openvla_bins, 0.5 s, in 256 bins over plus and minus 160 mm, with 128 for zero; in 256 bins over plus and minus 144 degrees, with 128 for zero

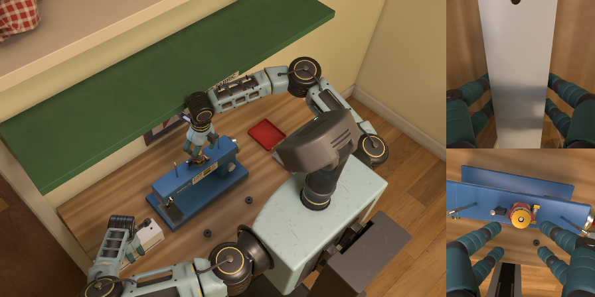R -73 1 1315, -4 53 85, 64 -64 43, 45, tips 18 -31 131, 19 31 131, -19 30 131, -19 -30 131. L -311 328 1331, -11 48 87, 63 71 -31, 52, tips 19 34 130, 19 -35 131, -19 -34 131, -19 34 131. Base. Camera 1349, 0 -58 -81

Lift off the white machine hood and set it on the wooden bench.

129 128 129 128 128 128 102 128 128 128 128 128 128 128 128 128 128 128 128 128 131 133 128 128 128 85 128 128 128 128 128 128 128 128 128 128 128 128 128 128 128
